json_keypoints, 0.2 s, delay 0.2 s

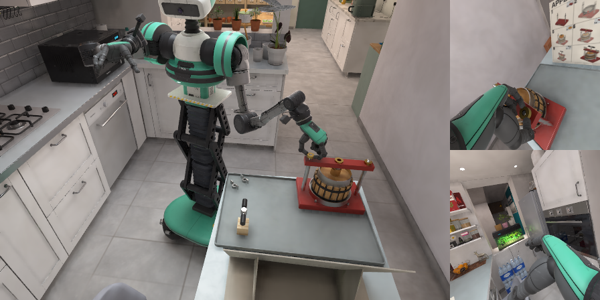R 468 16 516, 59 68 -44, 81 -49 32, 96, tips 15 -12 123, 21 106 124, 4 106 125, -13 107 122, -28 104 102. L 230 645 205, 1 1 -100, -17 -99 -1, 11, tips 17 -28 107, 18 -64 108, 6 -45 63, -10 -42 56, -22 -41 51. Base. Camera 1086 733 826, -71 -37 -59, -46 89 0
{"right": {"points": [397.8, -66.0, 568.2, 421.0, 44.6, 497.4, 515.0, -12.3, 534.5], "thumb": [15.0, -12.1, 123.1], "index": [21.1, 105.7, 124.2], "middle": [4.0, 106.3, 125.3], "ring": [-12.5, 106.7, 121.6], "little": [-28.1, 104.4, 102.2]}, "left": {"points": [228.6, 643.7, 324.8, 227.6, 629.4, 204.7, 232.9, 659.9, 205.0], "thumb": [17.2, -28.5, 106.8], "index": [18.4, -63.8, 107.8], "middle": [6.5, -44.9, 62.8], "ring": [-10.3, -42.1, 56.2], "little": [-21.8, -41.4, 51.0]}, "base": [0.0, 0.0, 0.000]}

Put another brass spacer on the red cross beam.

{"right": {"thumb": [14.9, -12.0, 123.1]}, "left": {"points": [228.2, 643.1, 314.2, 228.1, 634.1, 194.1, 231.5, 653.8, 194.3], "thumb": [18.1, -34.9, 103.8], "index": [18.7, -56.0, 104.8], "ring": [-10.6, -42.3, 56.0], "little": [-21.3, -41.4, 50.8]}}
